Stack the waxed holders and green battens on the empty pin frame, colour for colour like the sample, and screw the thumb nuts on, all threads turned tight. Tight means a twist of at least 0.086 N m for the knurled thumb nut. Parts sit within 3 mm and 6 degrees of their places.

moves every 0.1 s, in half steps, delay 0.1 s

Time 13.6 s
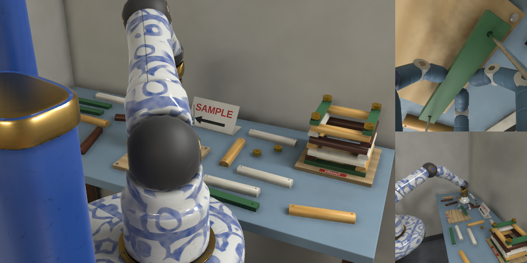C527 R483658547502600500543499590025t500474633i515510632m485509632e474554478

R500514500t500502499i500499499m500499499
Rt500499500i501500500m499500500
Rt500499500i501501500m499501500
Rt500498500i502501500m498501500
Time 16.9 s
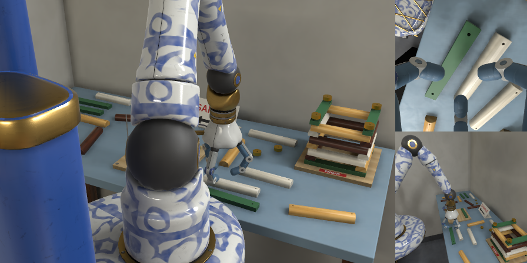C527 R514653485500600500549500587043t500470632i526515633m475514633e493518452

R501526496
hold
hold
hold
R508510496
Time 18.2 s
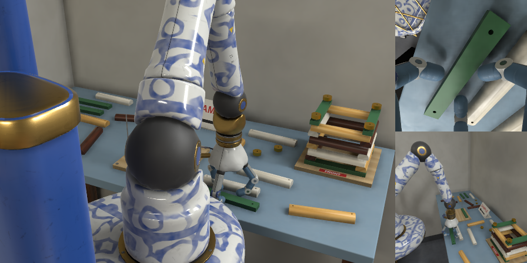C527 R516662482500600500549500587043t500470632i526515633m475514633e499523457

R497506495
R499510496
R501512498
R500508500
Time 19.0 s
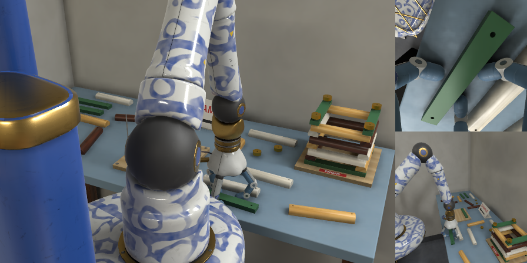C527 R516664481500600500549500587042t500471632i525515633m475514633e500525458

Ri496498500
Rt500504500i496498500m504497500
Rt500498500i496497500m500499500
Ri496497500
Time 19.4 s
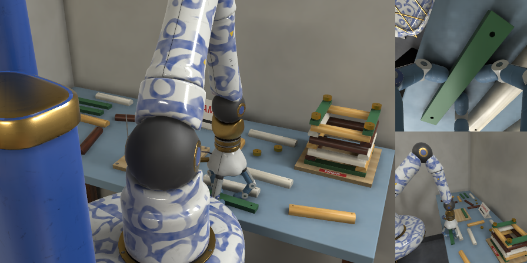C527 R516664481500600500549500587033t500475633i521513633m479513633e500525458

Ri495497500
Ri495497500
Rt500503499i498499499m503498499
Rt500506498i497498497m506497497
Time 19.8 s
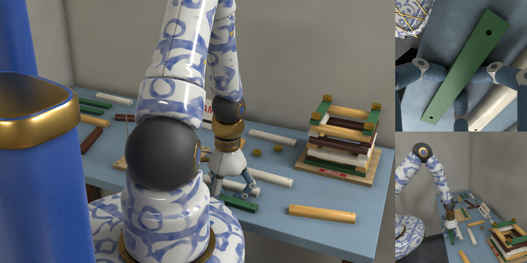C527 R516664481500600500549500587031t500473633i517510633m479512633e500525458

R500498500i498497497m506497497
R500484500t500506498i497496497m505497498
R500466500m503497499
R497440501m501496499
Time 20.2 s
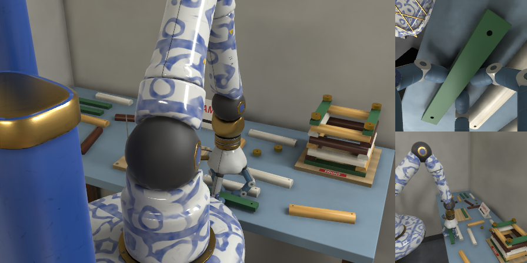C527 R516661481500600500548500587027t500475633i516511632m484511631e498522456

R494418506i498495498
R477402518
R462394532
R455394540
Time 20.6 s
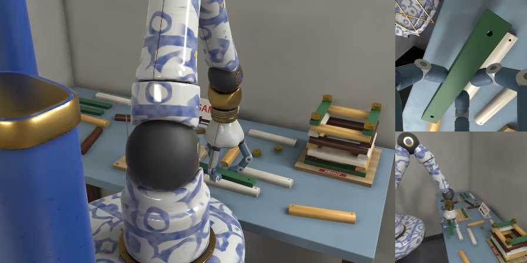C527 R513644484500600501549499587027t500475633i516511632m483511631e491514447

R449398544497498501500
R440412554
R428430565e465496491
R417456573500498500500e461510516
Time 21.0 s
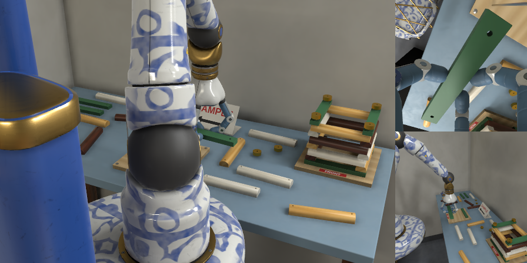C527 R499622496500600500548500588027t500475633i516511632m483511631e481507436

R408480579500496500500i499495498m500496499
R406494580
R408500581500498500500
R411500578502496501500
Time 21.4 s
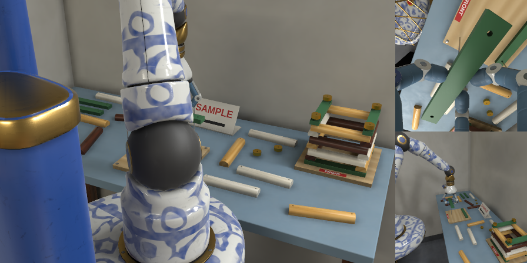C527 R480619513501600499546500589027t500475633i516511632m483511631e473513445

R418502570
R439500551t500506497i500495499m499495500
R461500534
R480500516
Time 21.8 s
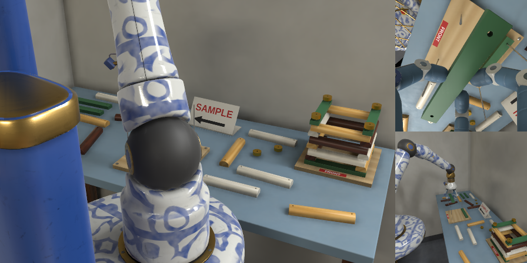C527 R466619525501600500545500589027t500475633i516511632m483511632e467520452

R491500508
R497500503
R499500502
hold
hold
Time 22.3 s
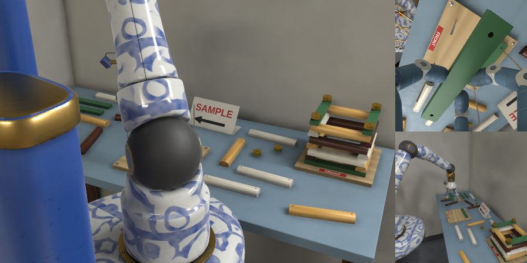C527 R465619526500600500545500589027t500475633i516511632m483511632e467520453

R506504483499498497500
R511508468499498496500
R513510460500500494500
R513514460t500505498i497496497m504497497
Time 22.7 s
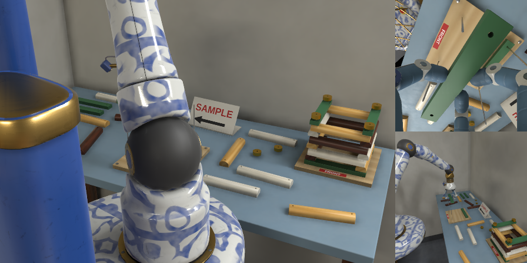C527 R466621522502600500544499590027t500475633i516511632m483511632e467519451

R508518475499500496500
R503518491499500497500
R501516498
R500514500m501497498
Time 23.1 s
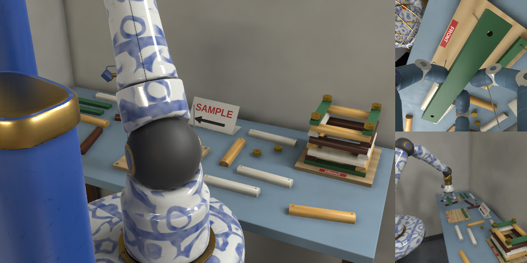C527 R468625517505600500544498590026t500475633i515511631m485511631e466518449

R500508500
hold
hold
R500522500i498496498m500496499
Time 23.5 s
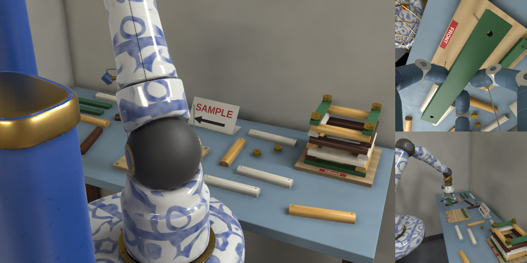C527 R468626517505600500544498590026t500475633i515511631m484511631e466518450

R500546500
R500566500
R501578498m502497498e485536533
R501584498
